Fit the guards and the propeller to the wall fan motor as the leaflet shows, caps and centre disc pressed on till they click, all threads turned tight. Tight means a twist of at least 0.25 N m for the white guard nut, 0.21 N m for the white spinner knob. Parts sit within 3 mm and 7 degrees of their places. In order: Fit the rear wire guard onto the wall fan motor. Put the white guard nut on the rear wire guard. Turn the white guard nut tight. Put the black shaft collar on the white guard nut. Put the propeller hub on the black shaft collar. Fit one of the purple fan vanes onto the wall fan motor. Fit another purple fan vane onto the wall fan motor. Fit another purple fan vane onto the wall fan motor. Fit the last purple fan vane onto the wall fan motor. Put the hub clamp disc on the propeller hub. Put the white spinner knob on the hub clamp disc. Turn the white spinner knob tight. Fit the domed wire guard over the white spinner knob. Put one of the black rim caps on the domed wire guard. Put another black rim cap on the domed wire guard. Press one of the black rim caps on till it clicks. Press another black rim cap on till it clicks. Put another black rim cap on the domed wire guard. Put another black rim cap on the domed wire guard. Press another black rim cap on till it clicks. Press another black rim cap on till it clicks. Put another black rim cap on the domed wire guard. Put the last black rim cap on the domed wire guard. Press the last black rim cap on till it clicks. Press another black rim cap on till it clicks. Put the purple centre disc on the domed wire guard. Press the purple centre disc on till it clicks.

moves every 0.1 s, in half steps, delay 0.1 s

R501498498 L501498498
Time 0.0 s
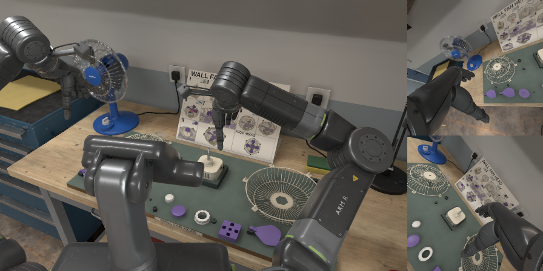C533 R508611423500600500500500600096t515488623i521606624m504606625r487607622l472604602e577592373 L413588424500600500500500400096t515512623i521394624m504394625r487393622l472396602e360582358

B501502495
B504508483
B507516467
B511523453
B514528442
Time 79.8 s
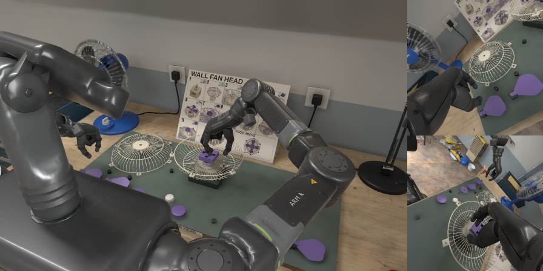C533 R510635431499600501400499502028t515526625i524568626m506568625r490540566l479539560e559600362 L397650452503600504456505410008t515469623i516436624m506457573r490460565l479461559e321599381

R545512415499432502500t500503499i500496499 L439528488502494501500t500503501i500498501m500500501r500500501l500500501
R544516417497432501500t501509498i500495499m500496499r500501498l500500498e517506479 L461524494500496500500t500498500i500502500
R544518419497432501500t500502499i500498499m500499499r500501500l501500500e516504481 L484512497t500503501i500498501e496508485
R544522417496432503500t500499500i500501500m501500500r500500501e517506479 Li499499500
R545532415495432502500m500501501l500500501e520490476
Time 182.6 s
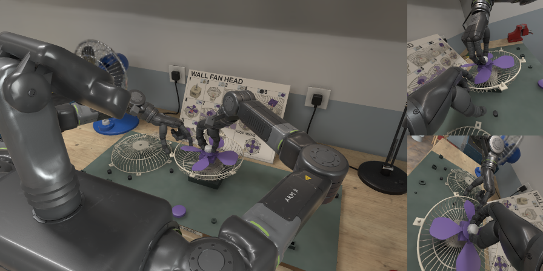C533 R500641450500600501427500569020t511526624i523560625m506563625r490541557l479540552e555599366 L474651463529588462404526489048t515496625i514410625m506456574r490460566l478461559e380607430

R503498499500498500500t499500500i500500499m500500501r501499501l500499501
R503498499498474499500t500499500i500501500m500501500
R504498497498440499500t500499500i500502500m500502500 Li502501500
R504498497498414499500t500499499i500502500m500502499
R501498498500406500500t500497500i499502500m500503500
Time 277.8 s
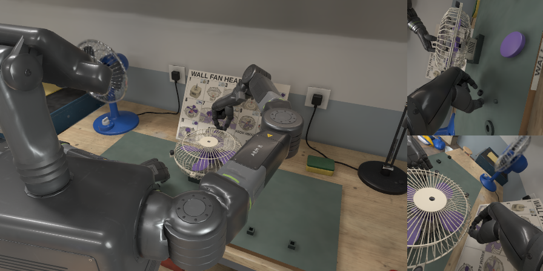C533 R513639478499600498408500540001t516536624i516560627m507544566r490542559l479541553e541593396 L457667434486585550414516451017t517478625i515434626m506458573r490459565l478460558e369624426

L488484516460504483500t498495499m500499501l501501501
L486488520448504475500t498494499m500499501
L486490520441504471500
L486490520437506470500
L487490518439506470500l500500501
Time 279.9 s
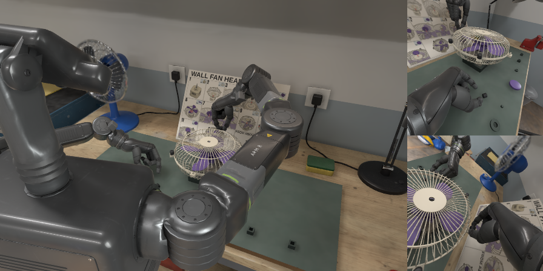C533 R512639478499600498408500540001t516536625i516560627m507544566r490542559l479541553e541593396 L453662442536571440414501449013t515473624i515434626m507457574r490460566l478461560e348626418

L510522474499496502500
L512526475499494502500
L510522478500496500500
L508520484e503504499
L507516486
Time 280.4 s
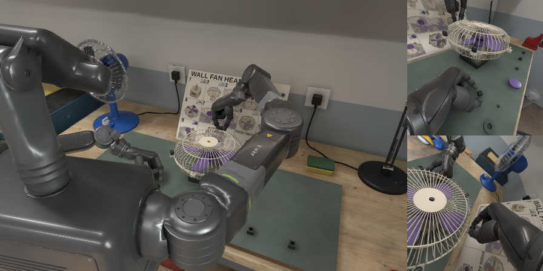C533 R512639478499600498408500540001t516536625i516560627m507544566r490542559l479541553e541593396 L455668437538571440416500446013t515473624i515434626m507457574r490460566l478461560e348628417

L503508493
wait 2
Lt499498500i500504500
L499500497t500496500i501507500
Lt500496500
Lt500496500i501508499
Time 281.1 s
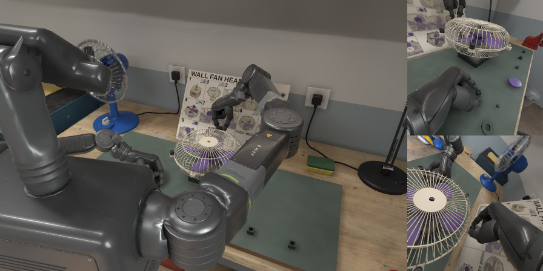C533 R512639478499600498408500540001t516536625i516560627m507544566r490542559l479541553e541593396 L456669436538571440416500446009t515471624i515438626m507457574r490460566l478461560e348628417

Lt499496500i500507499
Lt499496500i500506500
Lt499499500i500501500
Lt500494498i501505498m500500499r500500499l500500499
Lt500490497i502509496m500500497r500500497l501500497
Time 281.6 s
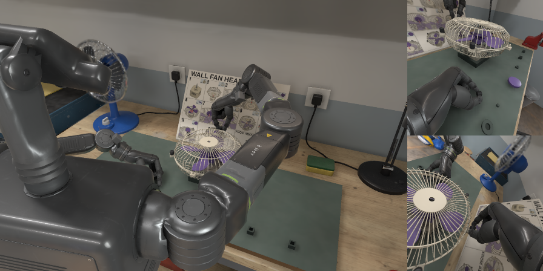C533 R512639478499600498408500540001t516536625i516560627m507544566r490542559l479541553e541593396 L456669436538571440416500446005t516469625i516443626m507457574r490460566l478461560e348628417

Lt500489496
Lt500489497i502510497m500500497r500500497
Li501510497m500500497r500500497l501500498
Lt500493499i501507498m500500497l501500498
Lt500492498i501508497m500500497r500500497l500500498
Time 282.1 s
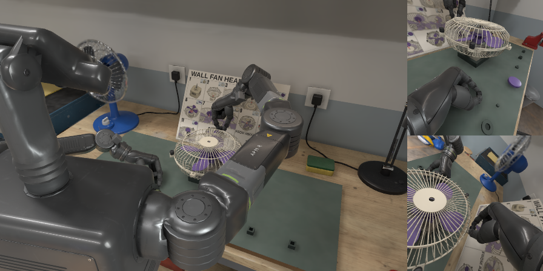C533 R512639478499600498408500540001t516536625i516560627m507544566r490542559l479541553e541593396 L456669436538571440416500446003t516468624i516444626m507456569r490460561l479460556e348628417

Lt500490498i501509497m500500497r500500497l500500498
L499498497t500489497i501510496m500500497l500500498
L499480497m500500497r500499497l500499498
L499464497502500501500m500500497l500499498
L502468496512500508500t501493498i501506498m500499498
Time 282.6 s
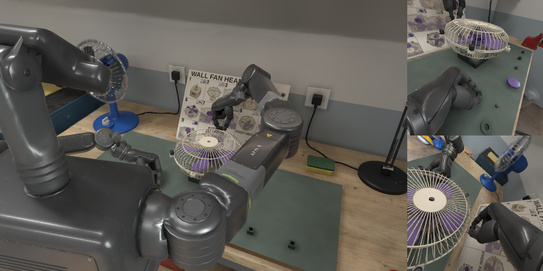C533 R512639478499600498408500540001t516536625i516560627m507544566r490542559l479541553e541593396 L456667436538571440416500446002t515468625i516445625m507456565r490460558l479460553e348628417

L503482493523498516500t501495499i501504499m500499500r500498500l500499500
L503490493529498518500m500500502r500499501l500500501
L503492493532498520500m500500503r500499502
L503494493532498520500l501501502
L504496491532500520500
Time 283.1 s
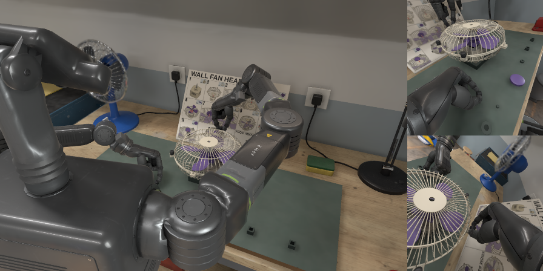C533 R512639478499600498408500540001t516536625i516560627m507544566r490542559l479541553e541593396 L456664435525589462417500445003t516468625i516444626m507456566r490458559l478460553e348616421

L503496490532500522500
L503496490532498522500
L503496493532498522500m500501501r500500501
L504498491532500522500
L504498491532500522500t501494498i501506498
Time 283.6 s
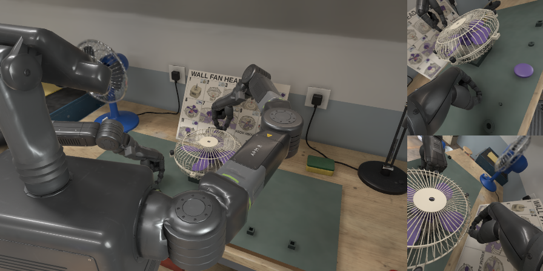C533 R512639478499600498408500540001t516536625i516560627m507544566r490542559l479541553e541593396 L457664435507599488417499444003t516468625i516444626m507456567r490458560l479460554e353612424

L503496493532498522500t501495498i500505498
L503496493534498521500
L504498491532498522500t501494498i501506498e551484518
L504500491532498522500t501495499i501505499r499500499
L503500493532500522500t501494499i501506498
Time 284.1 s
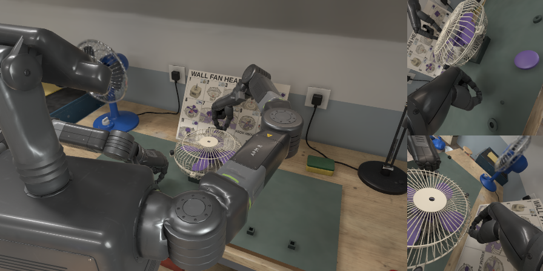C533 R512639478499600498408500540001t516536625i516560627m507544566r490542559l479541553e541593396 L457664434487598518418500442003t516468624i516444625m507456567r490458560l479460554e364609429

L502500492531500524500t500495499i500505498
L502500492531498524500t500494499i500506498
L504502491532498522500i501505499
L503502493532498522500i501506498
L502504492529498523500t501495499i501505499
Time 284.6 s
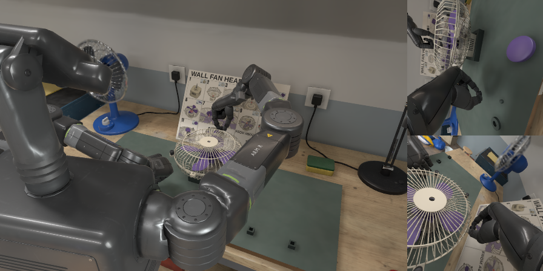C533 R513639478499600498408500540001t516536625i516560627m507544566r490542559l479541553e541593396 L458664434468583545419500441003t516468625i516444626m507456567r490458559l479460554e381608431

L502508492526498519500i501505498e564498496
L501522494516500512500
L499534497506500505500r500500501
L496524498
hold
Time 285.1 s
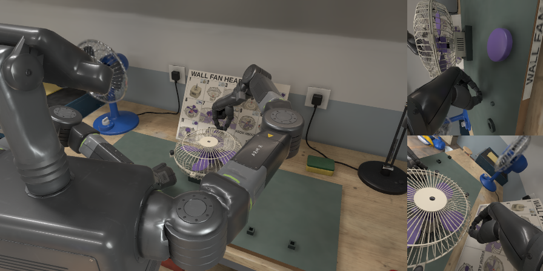C533 R513639478499600498408500540001t516536625i516560627m507544566r490542559l479541553e541593396 L458669433457571557420499440003t516468625i516444625m507456567r490458560l479460554e394609431

L496500498
Lt501493498i501506498r500500499
Lt501495499i501505499m500500499
Lt500498500i500502500m500500499r500500499
Lt500501500i500499500m500500501r500500501
Lt500502500m500500501
Lt501502500i500498500
Lt501503500i500497500
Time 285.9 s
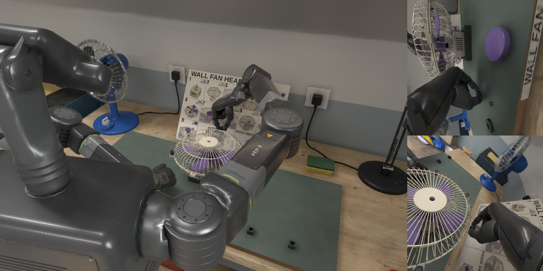C533 R513639478499600498408500540001t516536625i516560627m507544566r490542559l479541553e541593396 L458669433458571557420499441005t515469625i516443626m507456568r490458560l479460554e394610431

Lt500505500i499491500m500500501r500500501l500500501
Lt500506500i499489500m500500502r500500502l500500502
Li499489500l500501503
Lt500503499i499492499m499500502r500500502
Lm499500502r500500502l501501502
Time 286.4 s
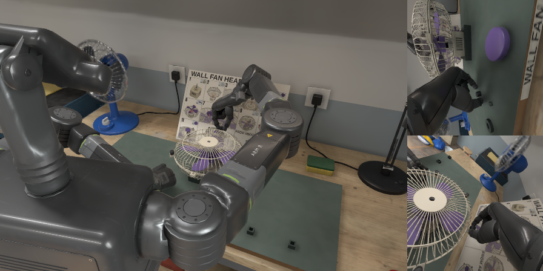C533 R513639478499600498408500540001t516536625i516560627m507544566r490542559l479541553e541593396 L458669433458571556420499441015t515475625i515433625m507456569r490458562l478460556e394610431

Lt500498499i499499500m499500504r500501503l500500502
L498496499t500495500i500501501
L498482499t501490499i501507500m500500501r500501500l500499499
L499468497t500499500i500502500m500500501r500501501l501500501
L499462497t500501500i500502500r500500501
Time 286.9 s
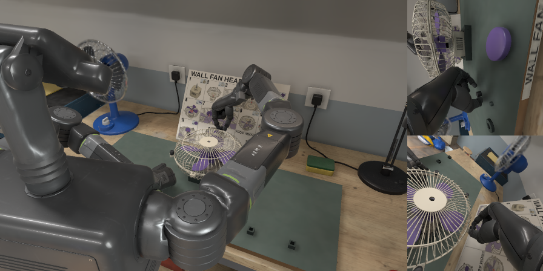C533 R513639478499600498408500540001t516536625i516560627m507544566r490542559l479541553e541593396 L458667433458571556420499441010t516470624i516432625m506457573r490460565l478461558e394609431

L498464499t500497499i500505499m500500499r500500499l501500500
L500464496500502500500t500498501i500504501m500500501r500500501l500500501
L505458489500508500500i500503500e500468504
L522450477500526500500t500499501i500503500r500500501l500500501
L540446464500546500500t499496500i500506500
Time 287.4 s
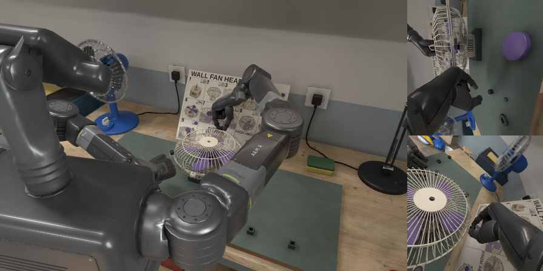C533 R513639478499600498408500540001t516536625i516560627m507544566r490542559l479541553e541593396 L459658432459571558418499443008t515469624i515435626m506457574r490460566l479461560e393604432

L546446460500560500500i500504500
L548446461501566498500t499496500i500504500e467448504
L548448465501570498500t500496500i500505500
L551452469500570500500t500496500
L559454475498568499500t501496500i501505500
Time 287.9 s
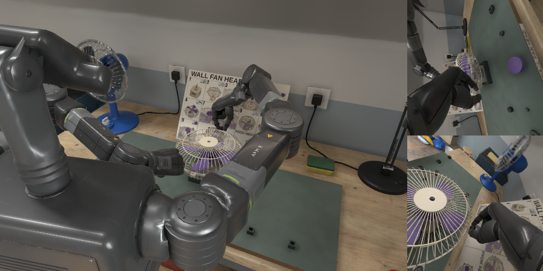C533 R513639478499600498408500540001t516536625i516560627m507544566r490542559l479541553e541593396 L473644423495570571400499494000t515464624i516442626m506457574r490460566l479461560e388591432

L563460479498562499500t500496500i501506500e479460497
L550484493498544499500t500496500e495474496
L530508503499522497500t500498500i500503500e503502499
L511512505499510497500t501494498i501507498m500500499r500500499l500500499e500510500
L501500503t501489496i502512496m500500497r500500497l500500497e496502500
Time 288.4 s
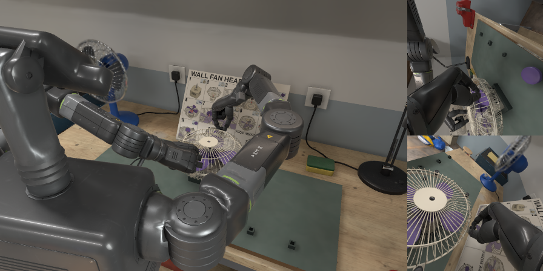C533 R513639478499600498408500540001t516536625i516560627m507544566r490542559l479541553e541593396 L488639419527571565408499539000t515460625i517447626m506457574r490460566l479461560e385584432

L496502498500500500500l501500497e499508502
Lt500495499i500505499m500500497r500500497
Li500504499m500500497r500500497l501500497
Lt501496499i501503499m500500497
Lt501495498i501502499r500499499l500499499
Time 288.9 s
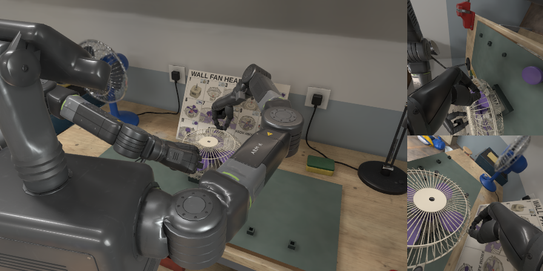C533 R513639478499600498408500540001t516536625i516560627m507544566r490542559l479541553e541592396 L488639420528571565408499540000t515460625i517449625m506457570r490460563l479461556e385585432

R496496498 Lt501495498i501504499m500499500
L494496499497502501500r500499500
L475494501491506505500t500500499i500500499m500500501r500500501l500500501
L456494503485510508500t500509500i499491500m500500503r500500502l500500502
L457500506483512507500t500514500i498482501m500500505r500501503
